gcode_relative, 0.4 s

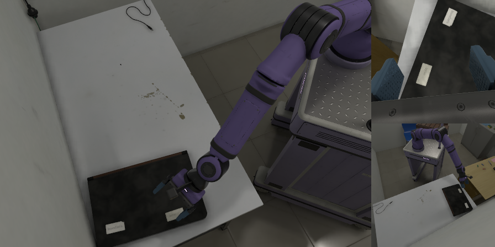R 644 723 206, 48 59 -66, 87 -42 26, 94. Camera 507 913 1138, 18 -43 -88, -93 -37 -1

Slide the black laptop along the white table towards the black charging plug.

G91 G1 X13.7 Y38.1 Z-73.3 A2.6 B-8.5 C-6.9 S94.0
